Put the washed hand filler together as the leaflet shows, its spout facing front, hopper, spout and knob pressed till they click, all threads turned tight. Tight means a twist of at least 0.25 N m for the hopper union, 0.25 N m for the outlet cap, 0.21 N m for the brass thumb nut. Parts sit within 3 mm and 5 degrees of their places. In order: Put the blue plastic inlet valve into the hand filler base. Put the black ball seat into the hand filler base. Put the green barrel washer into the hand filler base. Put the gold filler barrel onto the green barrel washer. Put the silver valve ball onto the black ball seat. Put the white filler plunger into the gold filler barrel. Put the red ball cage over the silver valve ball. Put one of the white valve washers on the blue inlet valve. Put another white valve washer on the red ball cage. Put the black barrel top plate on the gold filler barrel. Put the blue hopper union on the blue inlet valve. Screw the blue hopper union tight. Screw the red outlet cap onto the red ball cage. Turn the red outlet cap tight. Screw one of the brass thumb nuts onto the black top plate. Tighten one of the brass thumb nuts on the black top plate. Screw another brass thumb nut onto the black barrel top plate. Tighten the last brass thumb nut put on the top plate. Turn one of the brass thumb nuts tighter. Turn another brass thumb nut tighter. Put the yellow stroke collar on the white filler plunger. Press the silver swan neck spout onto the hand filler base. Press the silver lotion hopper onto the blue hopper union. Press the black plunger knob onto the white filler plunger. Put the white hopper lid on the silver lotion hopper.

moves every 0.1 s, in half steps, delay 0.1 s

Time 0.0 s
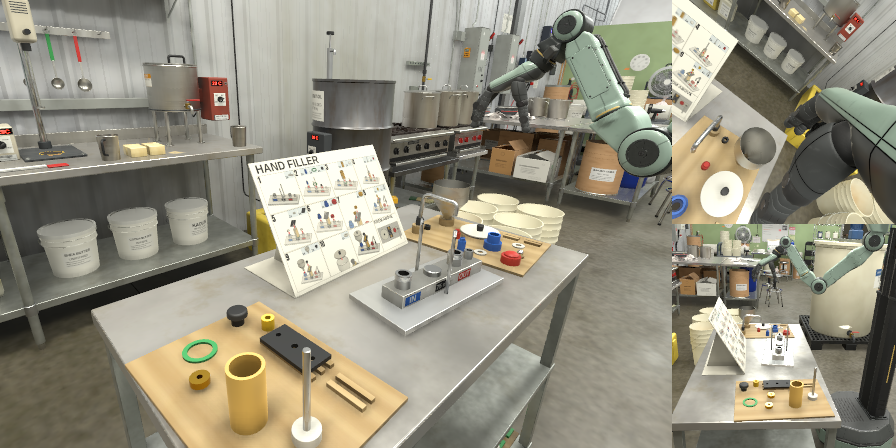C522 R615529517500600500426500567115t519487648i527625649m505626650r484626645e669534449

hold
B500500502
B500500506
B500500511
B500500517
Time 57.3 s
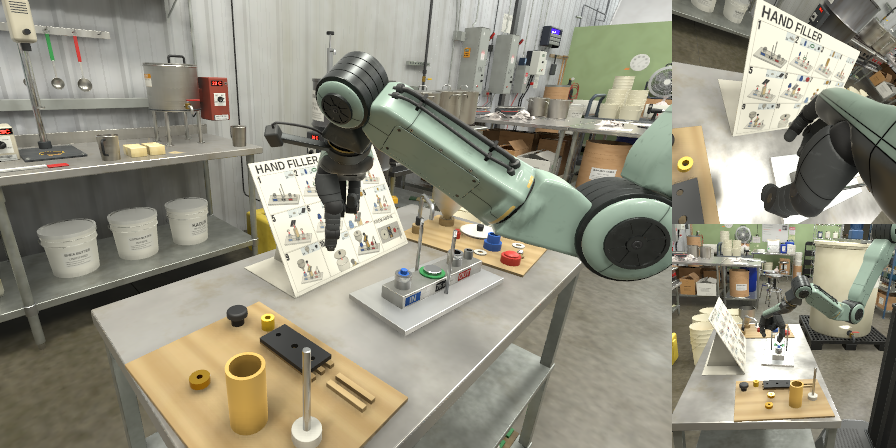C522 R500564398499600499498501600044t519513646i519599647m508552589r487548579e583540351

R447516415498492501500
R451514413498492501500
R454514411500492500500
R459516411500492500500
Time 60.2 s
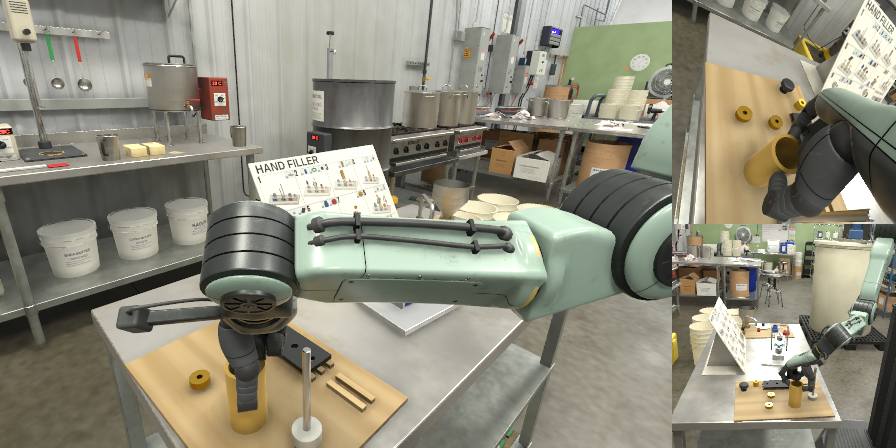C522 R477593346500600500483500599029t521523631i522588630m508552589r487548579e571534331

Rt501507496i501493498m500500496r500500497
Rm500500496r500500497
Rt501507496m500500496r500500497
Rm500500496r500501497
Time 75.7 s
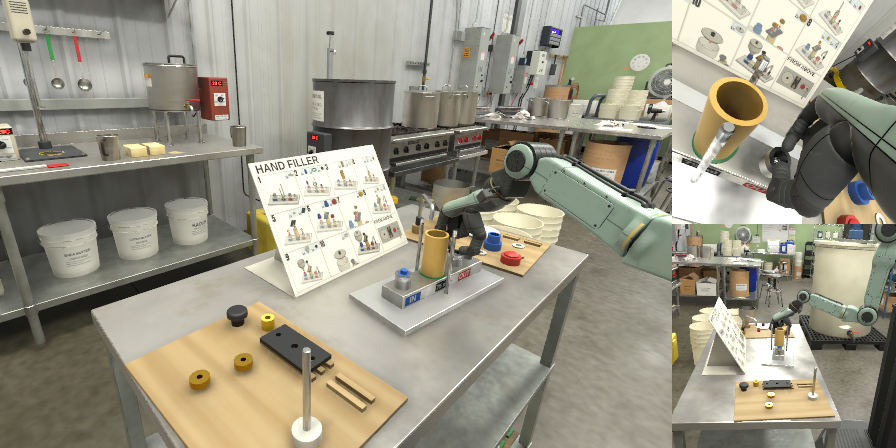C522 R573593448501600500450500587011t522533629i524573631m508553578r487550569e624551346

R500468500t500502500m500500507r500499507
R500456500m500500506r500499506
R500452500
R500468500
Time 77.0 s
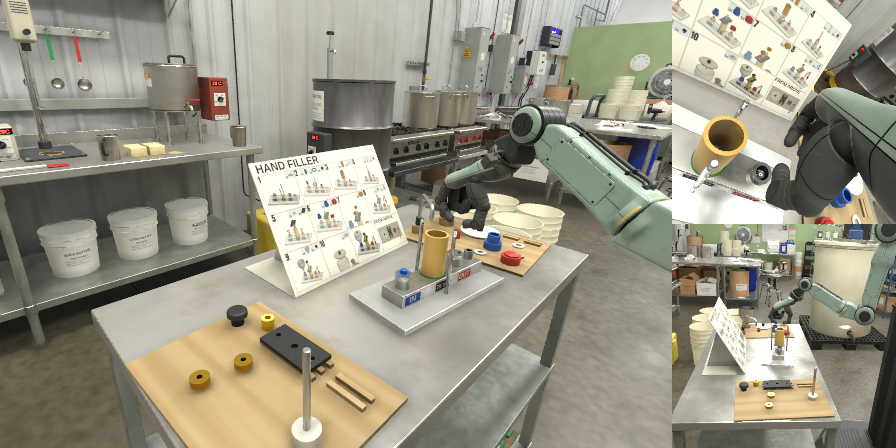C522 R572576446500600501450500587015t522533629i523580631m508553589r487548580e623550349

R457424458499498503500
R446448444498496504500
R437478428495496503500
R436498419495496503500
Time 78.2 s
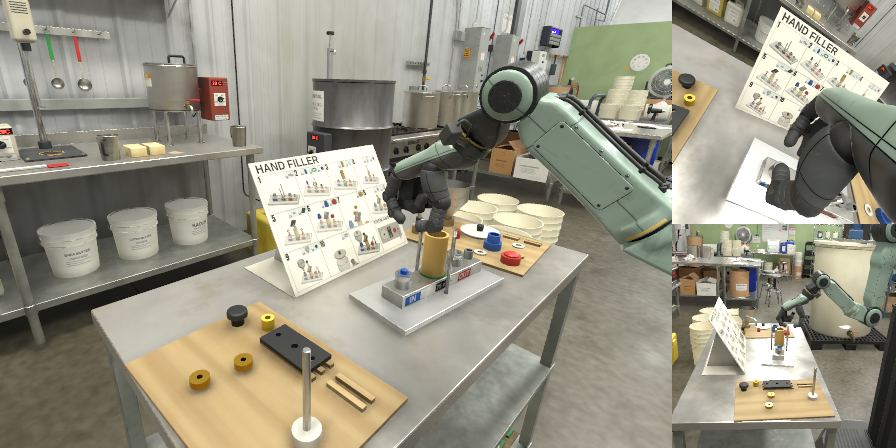C522 R534562400494600496444500583015t522533629i523580631m508553589r487548580e622551343

R436506419496496505500
R438506418496496505500
R438506418496496505500
R438506418495496503500
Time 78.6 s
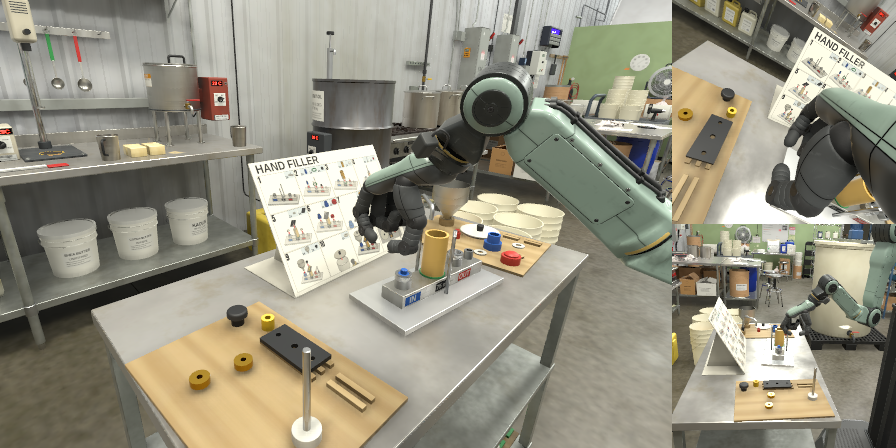C522 R520564382491599494441499581015t522533629i523580631m508553589r487548580e618551342

R442506418495496503500
R445506414496496505500
R446506413496496505500
R450506411498496504500
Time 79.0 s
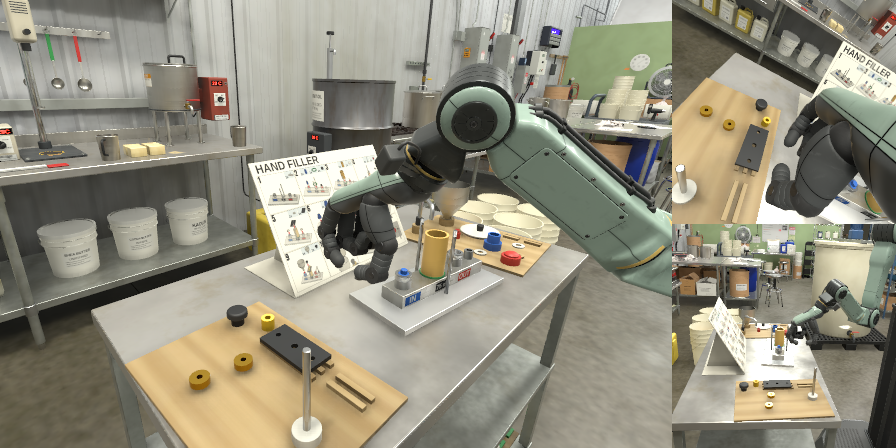C522 R507565363489599492439500579015t522533629i523580631m508553589r487548580e611550341

R455508413498496504500
R467520424497496502500
R476532444497496502500
R487538470
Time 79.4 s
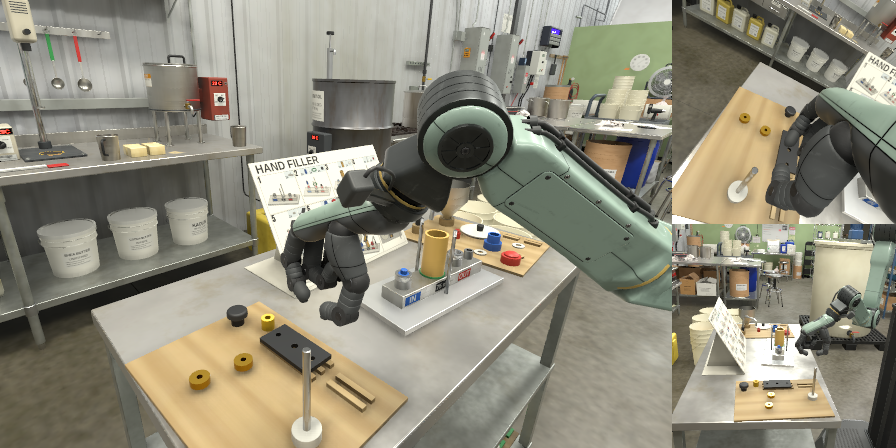C522 R497568344487599490437500578015t522533629i523580631m508553589r487548580e605548337

R497536490
R502522499
R503508501
hold
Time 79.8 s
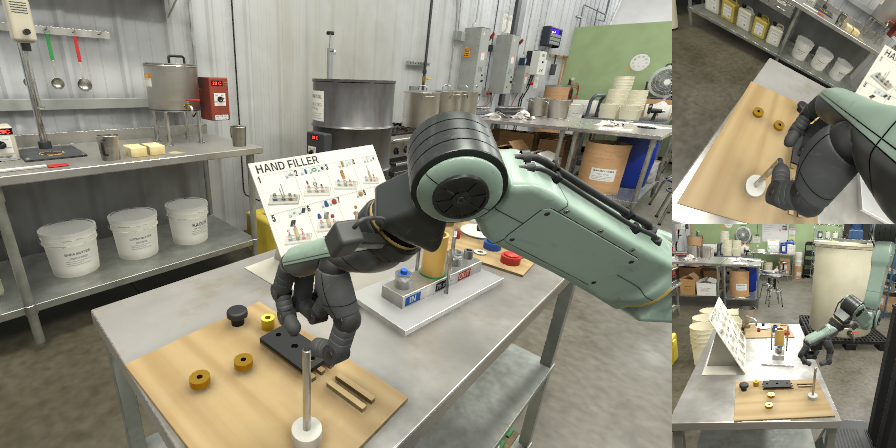C522 R496575340487599489436500577015t522533629i523580631m508553589r487548580e606549337

hold
R498514501t500504500i500496500
R500526500t500505500i500495500
R500526500i500495500
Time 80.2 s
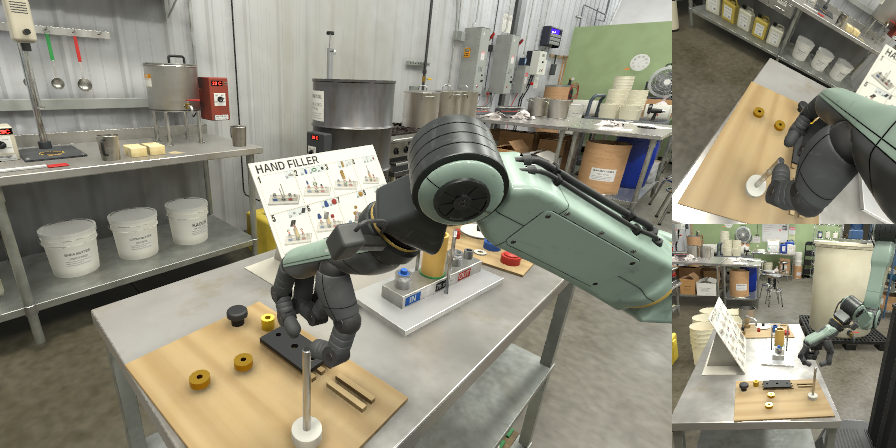C522 R496576339487598489436500577014t522533629i523579631m508553589r487548580e606549337

R500518500i501494500
R502510499t500501500i501495500
Rt500502500i501494500
Rt500503500i500494500
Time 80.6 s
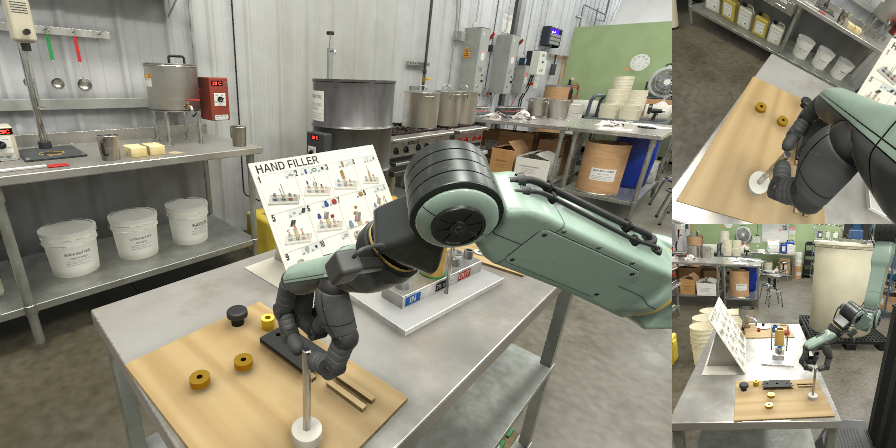C522 R496580339487598489436500577005t522538629i524572631m508553589r487548580e608549337

Ri500494500
Rt500504500i501494500
Rt500501499i500498499
Rt501504497i501497497m500500499r500500498
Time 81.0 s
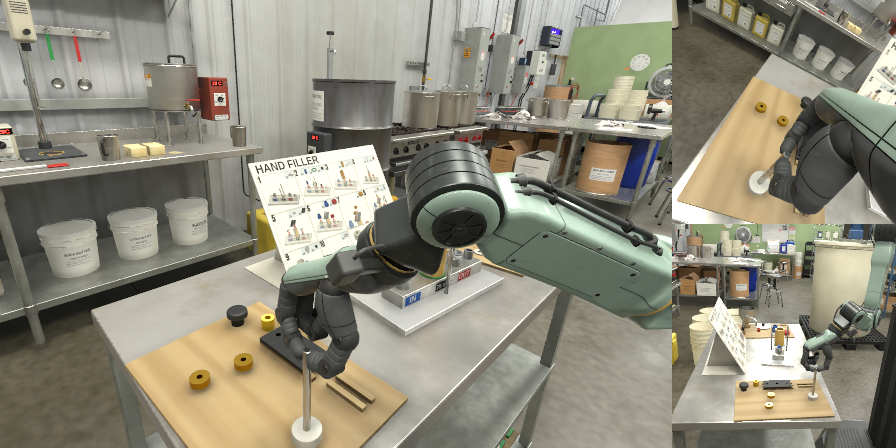C522 R496580339487598489436500577000t522540630i525566632m508553589r487548580e608549337

Rt501506496i501495496m500500496r500500496
Rt501507496i501494496
Rt501508497i502493496m500500496r500500496
Rm500500496r500500497
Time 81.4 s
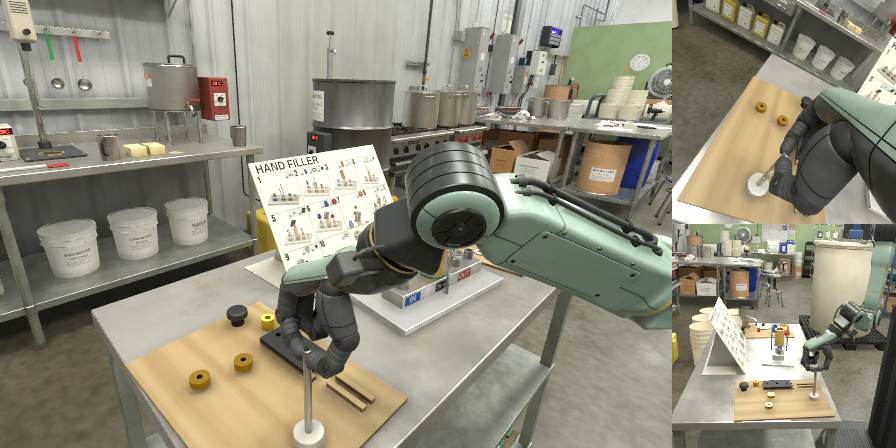C522 R496581339487598489436500577000t522541628i525565630m508553586r487548576e608549337

Rt501507498i501493497m500500496r500500497
R500496500m500500496r500501497
R499482503
R501464506i501492496m500500496r500501497
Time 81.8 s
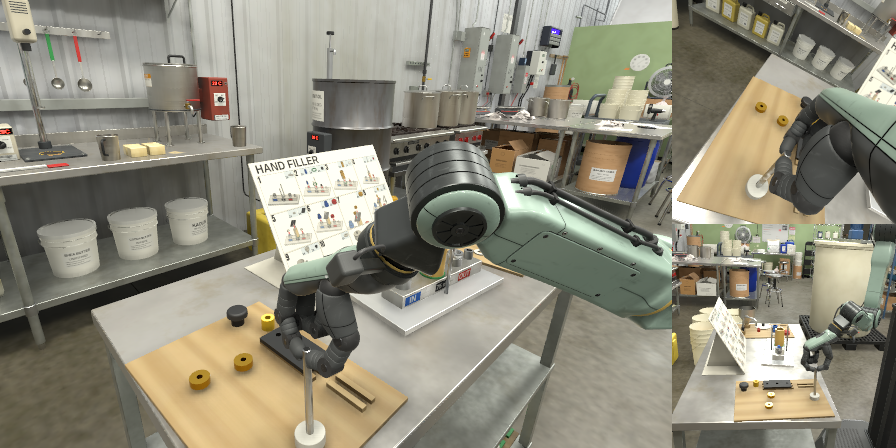C522 R496580339487598489436500577000t522542628i525565631m508553581r487549572e608549337

R505448520500498500500
R511440538m500501497r500501497
R520444560500496500500
R530456578500494500500
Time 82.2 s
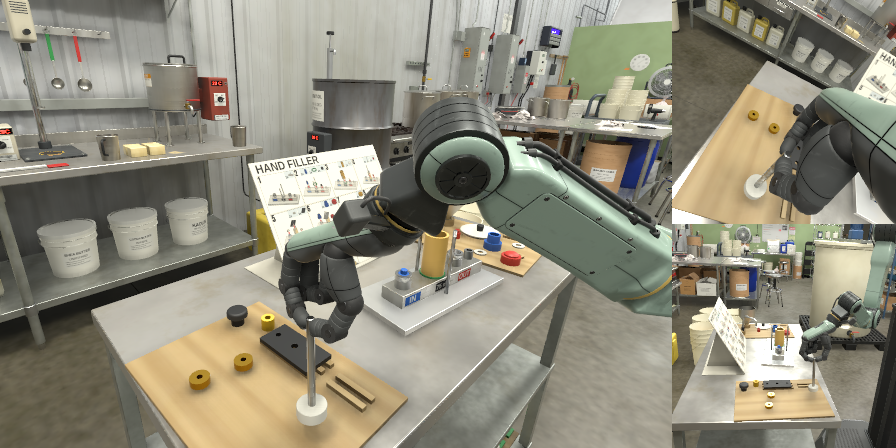C522 R497570344486598489435500576000t522541629i525565631m508553577r487550569e606549338

R537462585500492500500r500501499
R541466585500492500500
R544468583500492500500
R547466579500492500500
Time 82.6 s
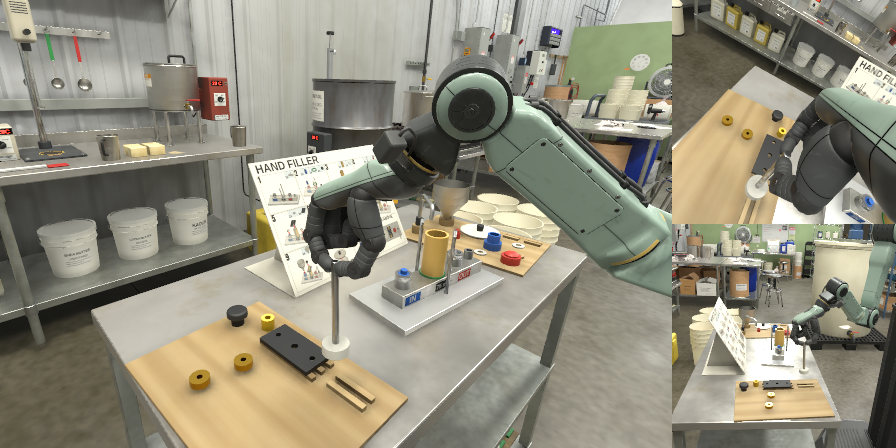C522 R504561362487598488431500572000t522541629i525565631m508554576r487551567e610549342

R549466578502492499500
R551468579502492499500
R551468579500492500500
R551468579500492500500
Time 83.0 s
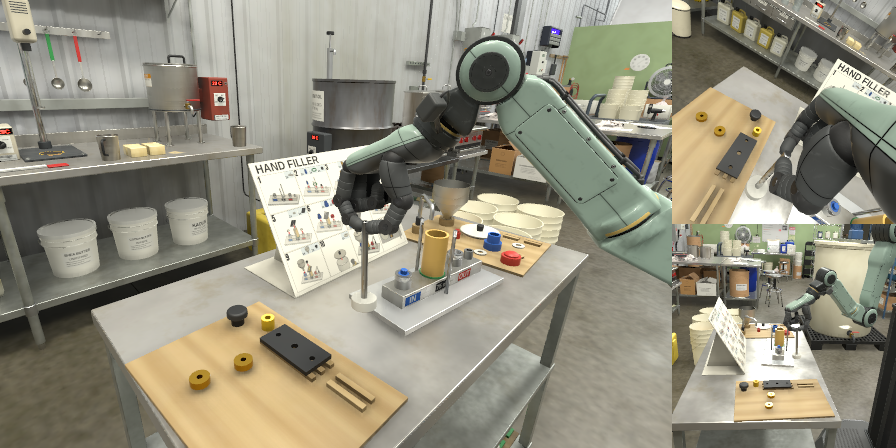C522 R515554380487598487426499568000t522541629i525565631m508554576r487551567e612550345

R551466579502492499500
R551466579502492499500
R551466579500492500500
R551466579500492500500
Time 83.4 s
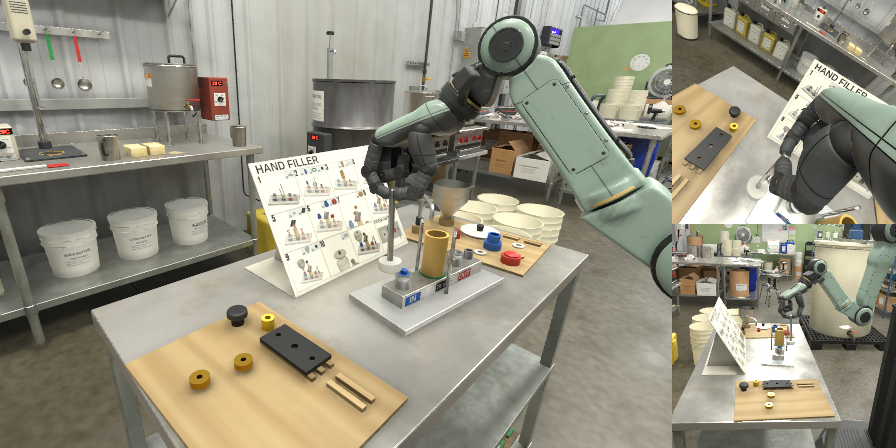C522 R527547397488598486422499563000t522541629i525565631m508554576r487551567e611549352

R551466579502492499500
R553468578502492499500
R557468576499492498500
R560468574499492498500
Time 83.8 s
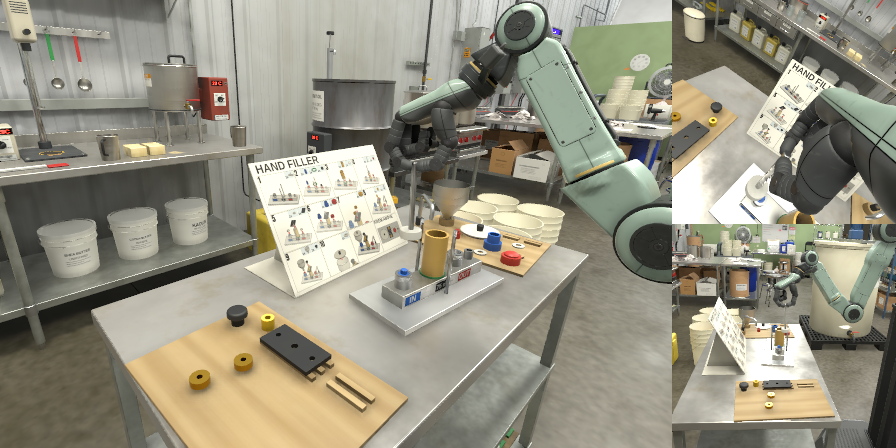C522 R538539415488598486418498557000t522541629i525565631m508554576r487551567e609547363

R563478572500492500500
R563496567502492499500
R551522551
R534542531500498500500
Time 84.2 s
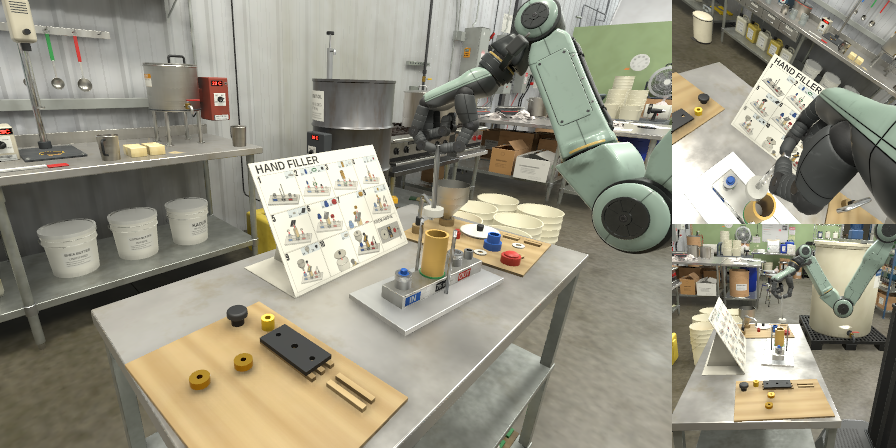C522 R552535431489598485414498552000t522541629i525565631m508554576r487551567e611544375

R518546515500498500500
R507540503
R502522499
R500506500
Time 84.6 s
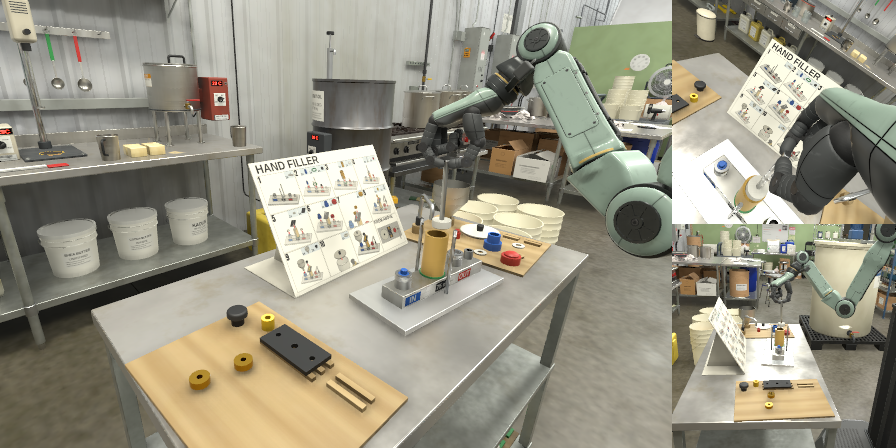C522 R557545435489598484414498550000t522541629i525565631m508554576r487551567e615545372

hold
hold
hold
R500498500505500504500
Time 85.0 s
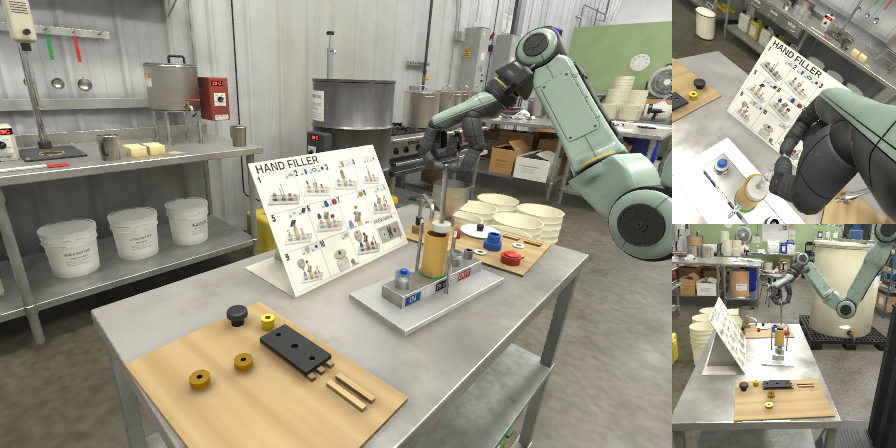C522 R557545435489598485414498551000t522541629i525565631m508554576r487551567e615545371

R500498500509500507500
R502502499
R502508499501500502500
R500510500
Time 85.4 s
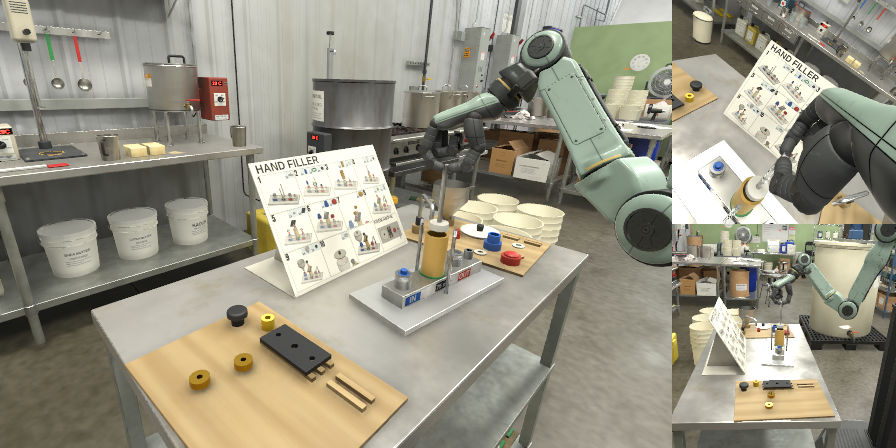C522 R557545435486598488414494550000t522541629i525565631m508554576r487551567e616546369

R498510501
R500510500
R500510500
R500510500
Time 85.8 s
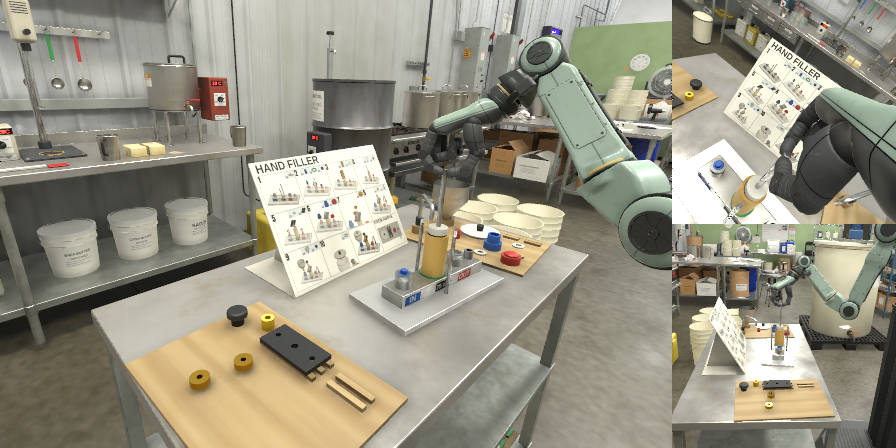C522 R557548435486598488414494550000t522541629i525565631m508554576r487551567e617547367

R499508498
R500504500
R500502500
hold
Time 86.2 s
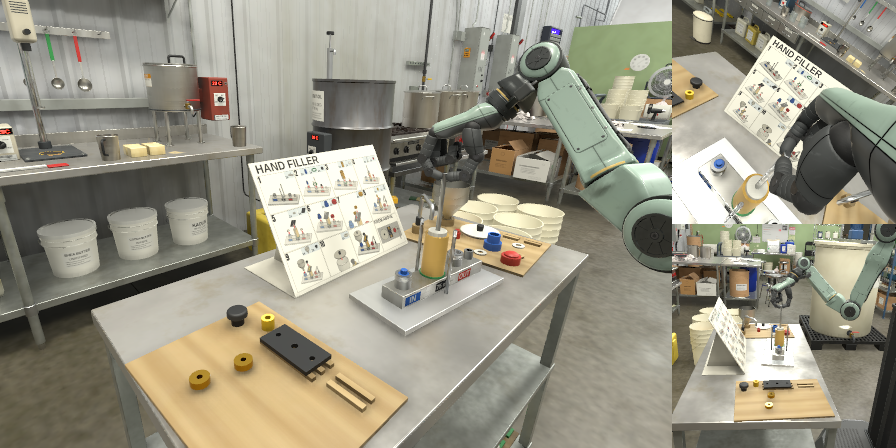C522 R557550435486598488414494550000t522541629i525565631m508554576r487551567e617547366

hold
R502514499
R502530499
R500544500
